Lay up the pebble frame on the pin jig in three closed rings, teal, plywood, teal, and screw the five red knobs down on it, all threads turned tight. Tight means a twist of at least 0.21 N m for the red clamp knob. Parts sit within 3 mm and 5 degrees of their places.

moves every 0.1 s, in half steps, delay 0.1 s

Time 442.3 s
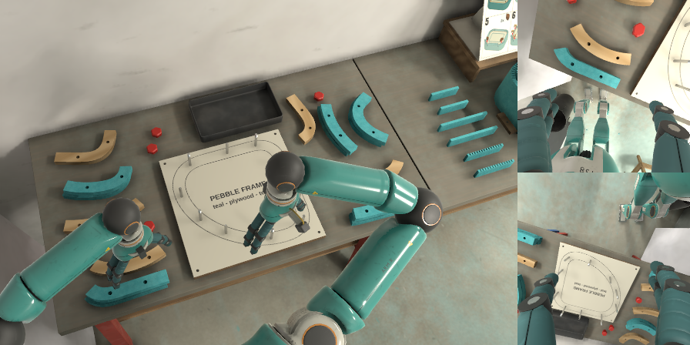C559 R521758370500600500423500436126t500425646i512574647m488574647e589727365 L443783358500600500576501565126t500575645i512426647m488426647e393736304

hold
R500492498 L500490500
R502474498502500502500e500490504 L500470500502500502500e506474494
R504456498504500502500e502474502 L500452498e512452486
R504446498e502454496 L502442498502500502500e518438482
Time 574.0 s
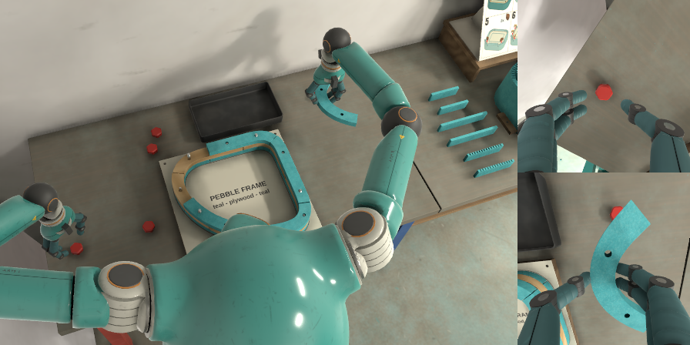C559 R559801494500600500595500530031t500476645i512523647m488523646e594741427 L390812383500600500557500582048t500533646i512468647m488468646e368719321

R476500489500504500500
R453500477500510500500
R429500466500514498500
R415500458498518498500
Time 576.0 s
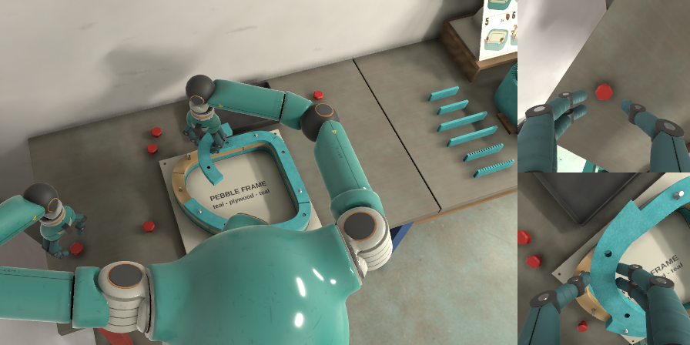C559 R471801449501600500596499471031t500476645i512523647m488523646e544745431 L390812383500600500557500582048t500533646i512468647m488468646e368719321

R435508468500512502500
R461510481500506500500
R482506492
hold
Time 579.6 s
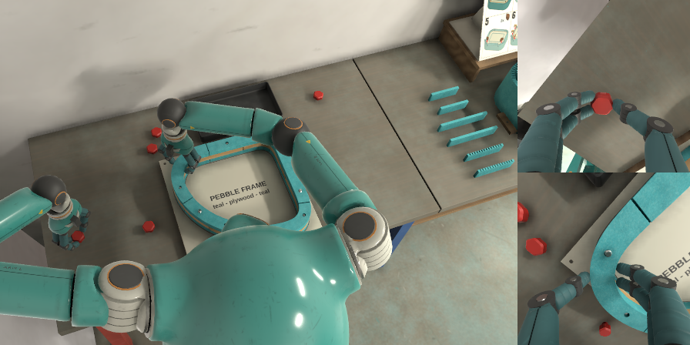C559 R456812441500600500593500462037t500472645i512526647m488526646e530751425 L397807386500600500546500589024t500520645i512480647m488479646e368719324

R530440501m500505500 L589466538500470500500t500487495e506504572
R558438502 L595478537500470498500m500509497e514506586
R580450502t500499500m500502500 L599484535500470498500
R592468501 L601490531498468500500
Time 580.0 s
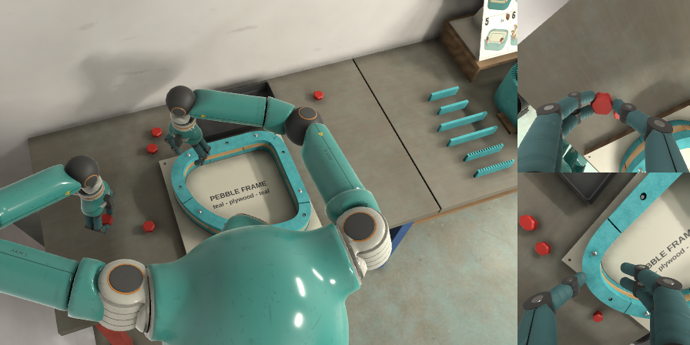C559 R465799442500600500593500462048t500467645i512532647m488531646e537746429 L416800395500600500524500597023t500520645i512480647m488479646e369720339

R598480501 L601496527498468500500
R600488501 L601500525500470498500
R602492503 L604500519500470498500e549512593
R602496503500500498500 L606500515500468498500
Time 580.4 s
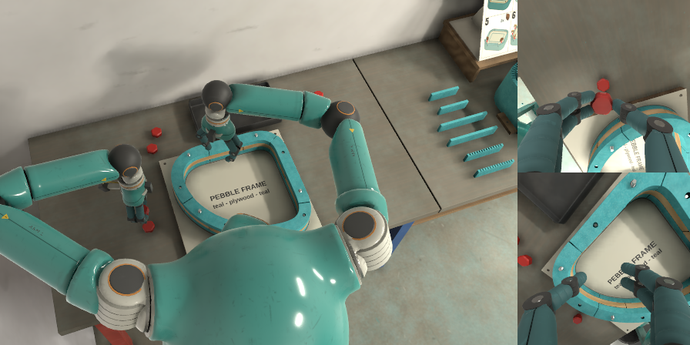C559 R487795442500600500593500462048t500467645i512532647m488532646e559745433 L439799401500600500501500600023t500520645i512480647m488479646e376724360

R602498501 L604500511500468500500
R600502501 L604502505500470500500
R600500503 L604500503500470498500
R600500501 L604498499500470498500e584506570
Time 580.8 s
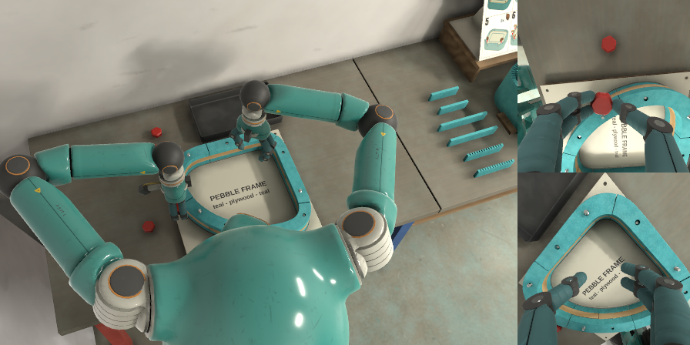C559 R509795443500600501593500462048t500467645i512532647m488532646e581744431 L462799403500600500478500598023t500520645i512480647m488479646e390727380

R602500501 L604498493500468500500e590502564
R602498503 L604500489500468500500e594504559
R600500501 L604500485500470498500
R600502501 L603502481500470498500
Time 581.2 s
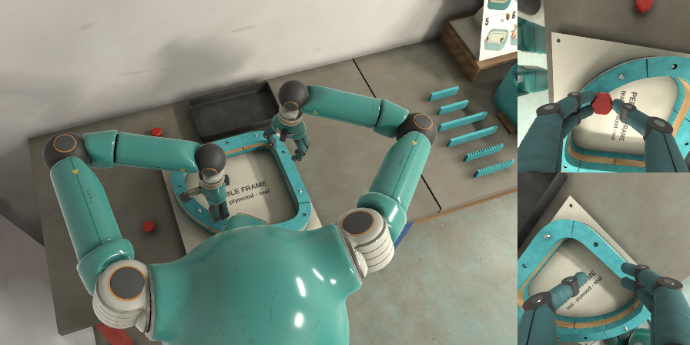C559 R532795444500600500593500462048t500467645i512532647m488532646e602741423 L485799401500600500456500590023t500520645i512480647m488479646e410728395

R600498503 L601500479500470498500
R600500501 L601500475500470500500
R600500501 L599500471500470500500
R602500501 L591504470500472498500
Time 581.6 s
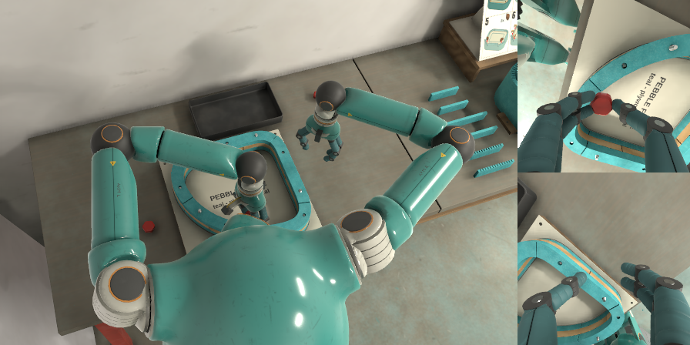C559 R554795444500600500593500462048t500467645i512532647m488532646e619736410 L508799397500600500436500577023t500520645i512480647m488479646e432730403

R598500503 L567508478500482498500t500492498i500508497m500507498
R590502502 L540510485500492498500
R566506502 L518506492500496500500
R540510501 L504502498t500491497i500507498
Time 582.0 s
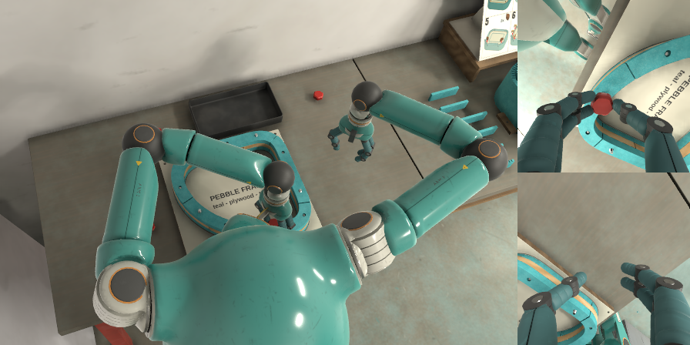C559 R575796445500600500592500462048t500467645i512532647m488532646e630727396 L521801392500600500427500569023t500520646i512481647m488479646e448732404

R520508501
hold
hold
hold
L498504500500486500500
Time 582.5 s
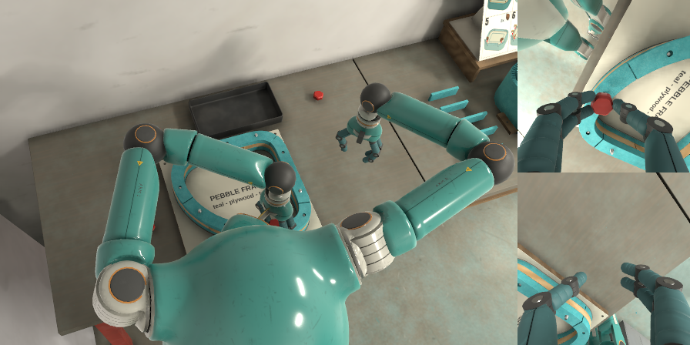C559 R579797445500600500592500462048t500467645i512532647m488532646e632725393 L521801392500600500427500569023t500520646i512481647m488479646e449732404

L498508502500472500500
L498510502500466500500
L496510500498468500500
L498510500498480500500
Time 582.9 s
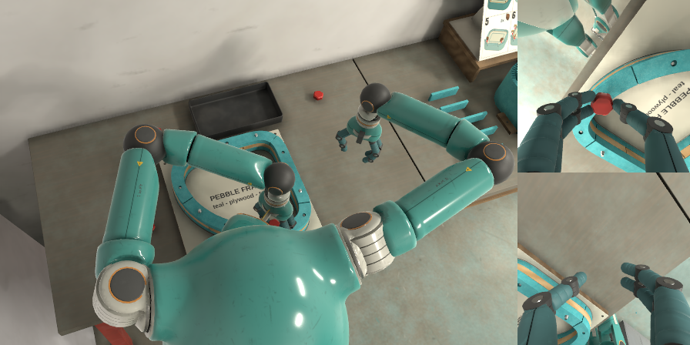C559 R579797445500600500592500462048t500467645i512532647m488532646e632725393 L521803393500600500416500555023t500520646i512481647m488479646e448733404

L500510500
L500508500
L500506500
L500504500
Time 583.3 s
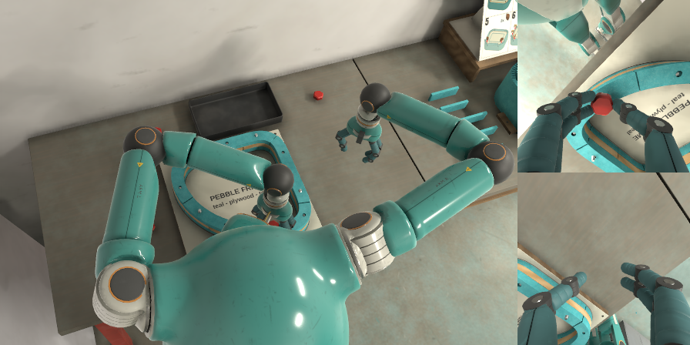C559 R579797445500600500592500462048t500467645i512532647m488532646e632725393 L520805393500600499412500547023t500520646i512481647m488479646e448734404

Lt500490497i500508498m500508498
Lt500488496i500509497m500509497
Lt500487496i500510497m500510497
L500502500500504500500
L500502500502520500500
L500502500502542500500
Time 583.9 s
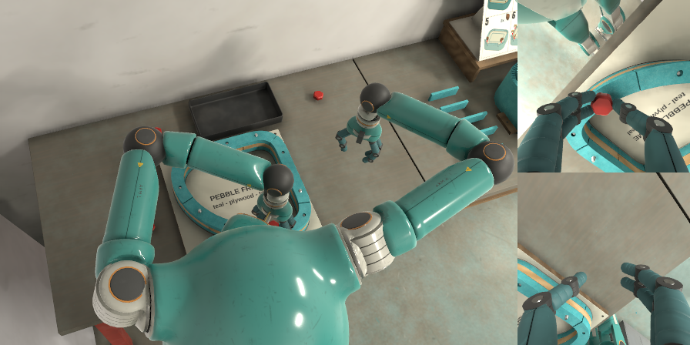C559 R579797445500600500592500462048t500467645i512532647m488532646e632725393 L521805393500600500412500548023t500520646i512481647m488479646e448734404

L500502500500574500500
L500504502500600500500
L500504502500614500500
L500502500502616500500
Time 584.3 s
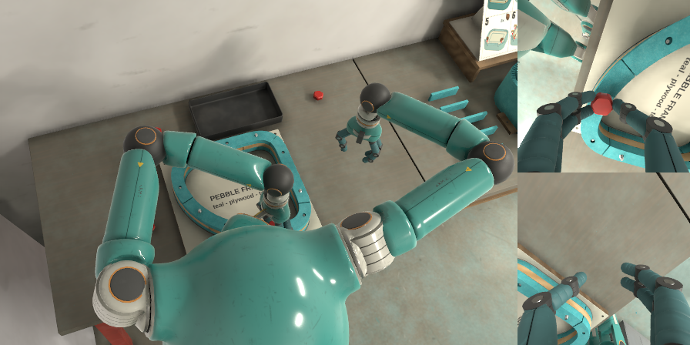C559 R579797445500600500592500462048t500467645i512532647m488532646e632725393 L521805393500600500448500585023t500520646i512481647m488479646e448734404

L502502500502616500500
L502502500500616500500
L502502500500616500500
L502502500502616500500
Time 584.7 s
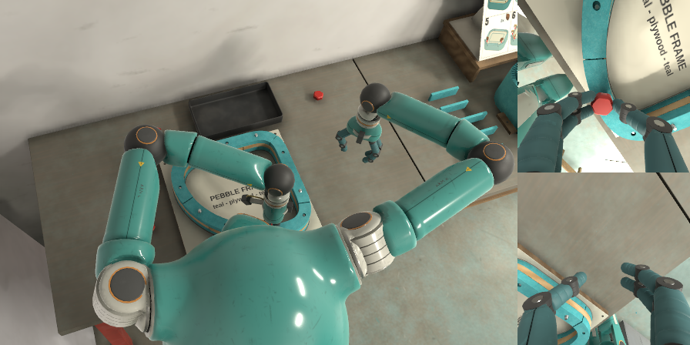C559 R579797445500600500592500462048t500467645i512532647m488532646e632725393 L521805393500600500532500595023t500520646i512481647m488479646e449733404

L502502498502616500500
L500502498500616500500
L500502498500616500500
L500502498500616498500
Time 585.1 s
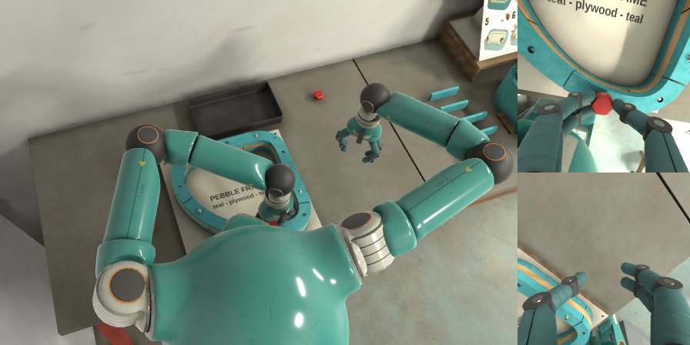C559 R579797445500600500592500462048t500467645i512532647m488532646e632725393 L521805393500600500593500537023t500520646i512481647m488479646e449732404

L500502498500618498500
L500502498502616500500
L500502498502616500500
L500500498500616500500
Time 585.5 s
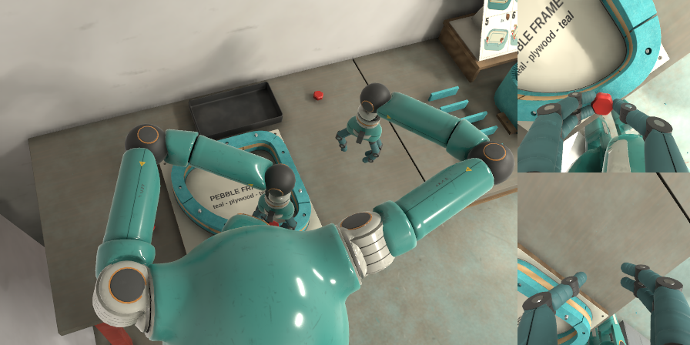C559 R579797445500600500592500462048t500467645i512532647m488532646e632725393 L522805393500600500588500452023t500520646i512481647m488479646e450732404

L498500498500616500500
L498500498502616500500
L498500498502616498500
L498498498500614500500
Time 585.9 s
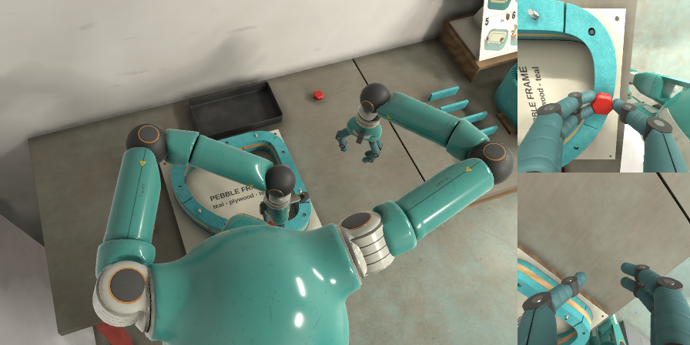C559 R579797445500600500592500462048t500467645i512532647m488532646e632725393 L522805392500600500519500402023t500520646i512481647m488479646e450731404

L498498500500614500500
L498498500500614500500
L498498500502614500500
L498498500502616500500
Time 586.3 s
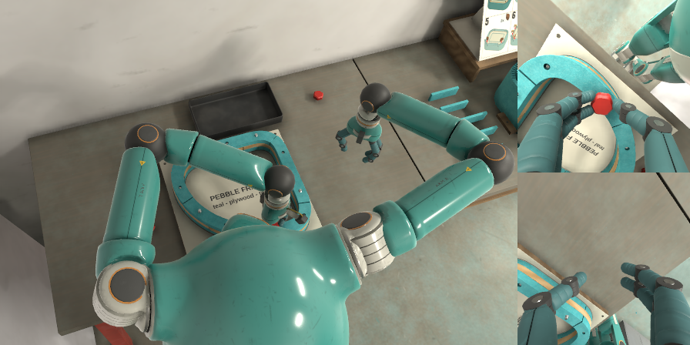C559 R579797445500600500592500462048t500467645i512532647m488532646e632725393 L521805392500600500437500422023t500520646i512481647m488479646e449731404

L498498502500616500500
L498498502500606498500
L498496500500566498500
L500496500500524500500
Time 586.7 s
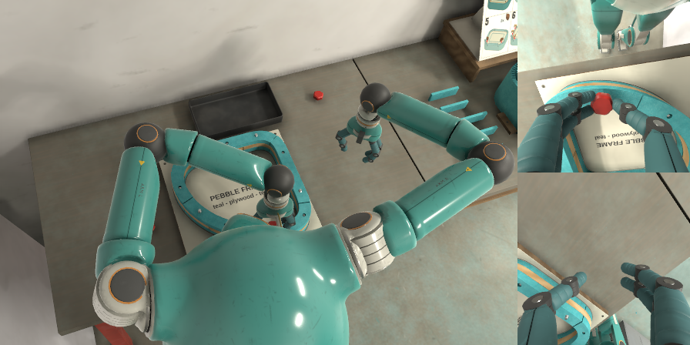C559 R579797445500600500592500462048t500467645i512532647m488532646e632725393 L521805392500600500400500496023t500520646i512481647m488479646e449731404

hold
hold
L500498500500498500500t500491496i500508497m500508497
L500498502500494500500t500497499i500503499m500503499
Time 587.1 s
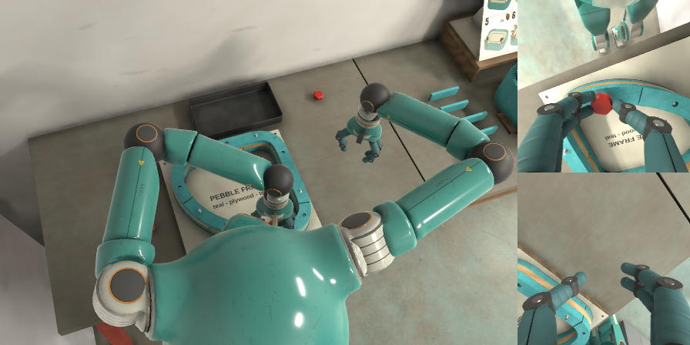C559 R579797445500600500592500462048t500467645i512532647m488532646e632725393 L521805392500600500400500507023t500520646i512480647m488479646e449731404

L500498502500486500500t500501500i500499500m500499500
L500498500500470500500t500502500i500498500m500498500
L500498500500438500500t500503500i500497500m500497500e500492498
L500500498500408500500t500504500i500496500m500496500
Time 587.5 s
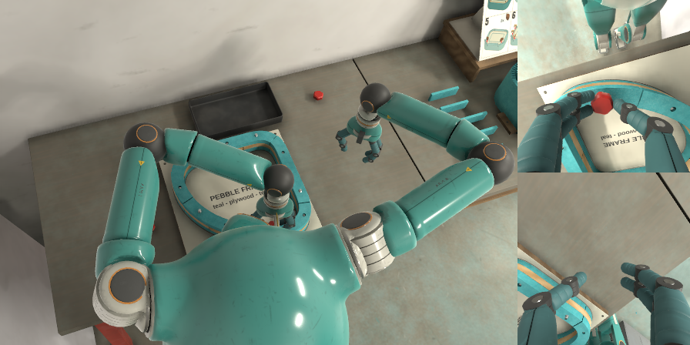C559 R579797445500600500592500462048t500467645i512532647m488532646e632725393 L521805393500600500400500494026t500522646i512479647m488478646e449731404

L500500498500396500500t500505500i500495500
L502502498498392500500m500499500
L502500500498392500500
L502500500498392500500i500500499
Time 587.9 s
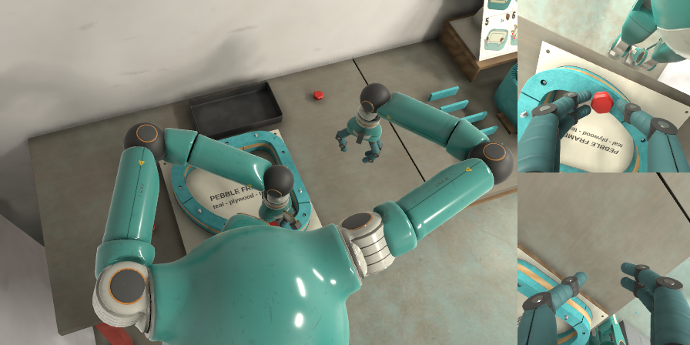C559 R579797445500600500592500462048t500467645i512532647m488532646e632725393 L521805392500600500431500428035t500527646i512474647m488474647e449730404

L502500500500392500500
L502500500500392500500
L502500500498392500500e504496500
L500502500498392500500
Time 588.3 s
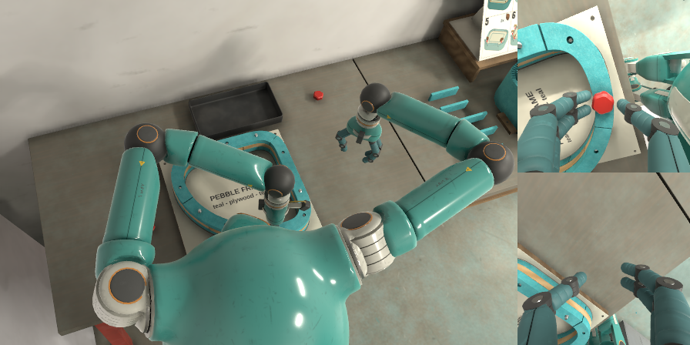C559 R579797445500600500592500462048t500467645i512532647m488532646e632725393 L521805392500600500506500400036t500527646i512474646m488474646e449731404

L500500500500392502500
L500500500498392502500
L502500502498392500500
L500500502500392500500
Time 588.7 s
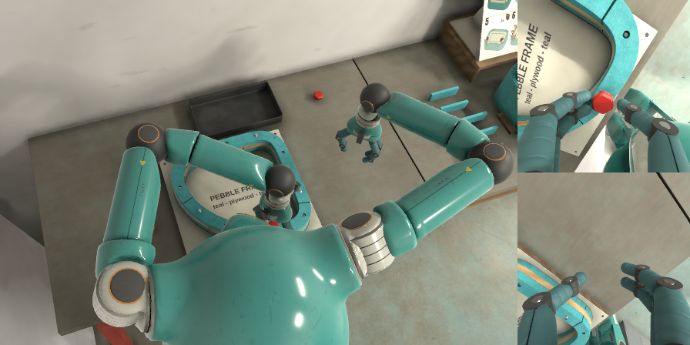C559 R579797445500600500592500462048t500467645i512532647m488532646e632725393 L521805392500600500578500437036t500528646i512474646m488474646e450731404

L500500502500392500500
L500500502500392500500
L500500502498392500500
L500500502498392500500e500498500
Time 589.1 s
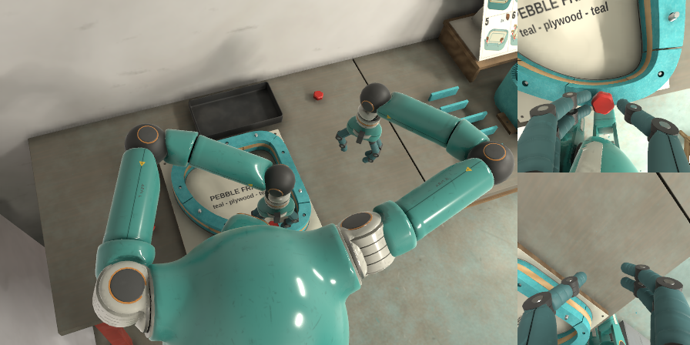C559 R579797445500600500592500462048t500467645i512532647m488532646e632725393 L521805393500600500599500514036t500528646i512474646m488474646e449732404

L498500502500392500500
L498500500500392502500
L498502500498392500500
L500502500498392500500
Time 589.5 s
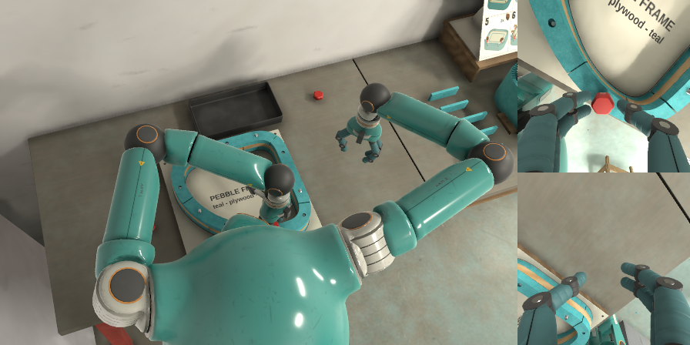C559 R579797445500600500592500462048t500467645i512532647m488532646e632725393 L521805393500600500557500582036t500528646i512474646m488474646e449732404

L498500500498392500500
L498500500500392500500
L498500500500392500500e500496500
L500500498498392500500
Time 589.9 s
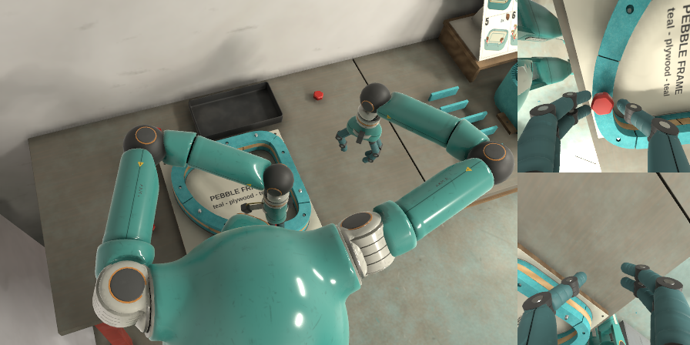C559 R579797445500600500592500462048t500467645i512532647m488532646e632725393 L521805393500600500478500598036t500528646i512474646m488474646e448733404

L500500498498392500500
L500500498498398500500
L500500500500438500500
L498500500500478500500
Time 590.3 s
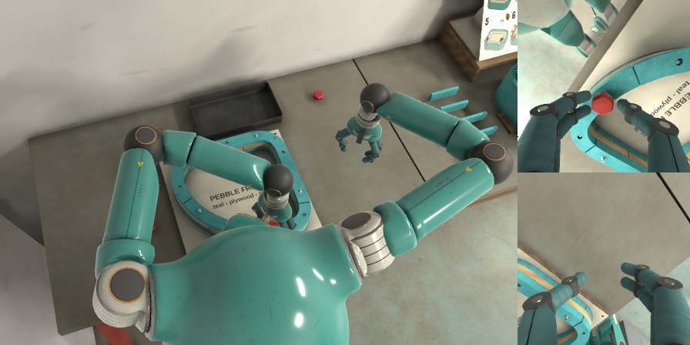C559 R579797445500600500592500462048t500467645i512532647m488532646e632725393 L521805393500600500420500559036t500528646i512474646m488474646e448733404

hold
L500500500
Lt500494499i500503500m500504500
L500500500500502502500i500504500m500505500
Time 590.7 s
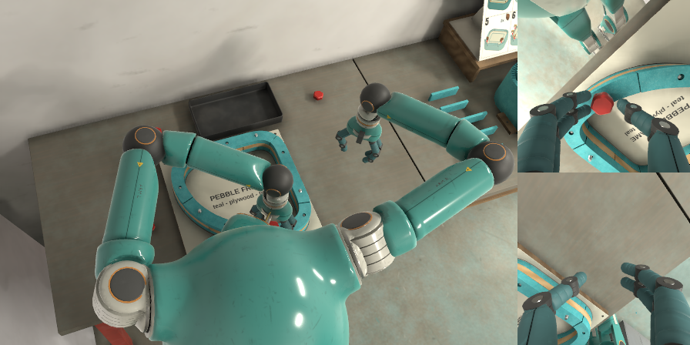C559 R579797445500600500592500462048t500467645i512532647m488532646e632725393 L521805393500600500410500543036t500527646i512474646m488474646e448733404

L500500500500504502500t500494499m500505500
L500500500500506500500t500495500i500504500m500505500
L500500500500510500500t500496500i500504500m500499500
L500500502500528500500t500501500i500504500m500499500
